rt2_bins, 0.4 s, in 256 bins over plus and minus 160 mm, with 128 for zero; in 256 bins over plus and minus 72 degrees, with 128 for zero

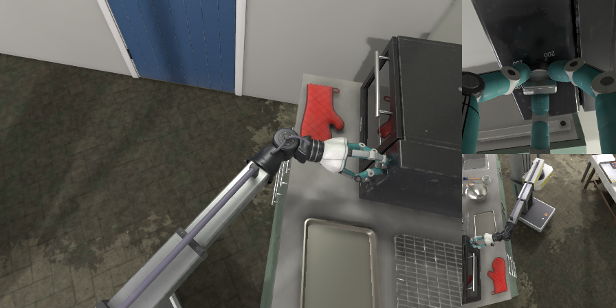R 95 -977 1101, -71 -71 -2, 51 -53 68, 23, tips 0 -18 146, 17 8 146, -17 11 146. Camera 47 -498 1765, 37 -23 -90, -54 -84 0

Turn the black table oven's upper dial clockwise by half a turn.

0 128 128 129 75 81 140 215 128 128 128 127 128 128 128 128 128
